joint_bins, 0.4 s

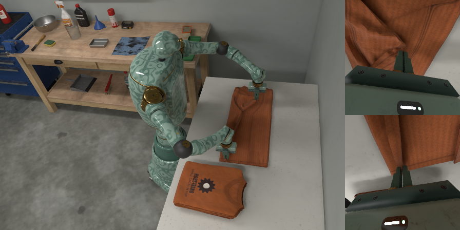R joints 75 47 -97 99 96 -84 -10, 448 -239 33, 0 1 -100, 100 0 0, 5. L joints 81 32 -98 63 110 -84 -35, 573 265 49, 0 0 -100, 100 -2 0, 2. Torso joints 353. Base. Camera 627 -1266 1486, -29 64 -71, 95 27 -14

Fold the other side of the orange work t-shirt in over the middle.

126 127 128 125 126 130 126 16 120 116 132 102 127 133 113 0 128 128 128 128
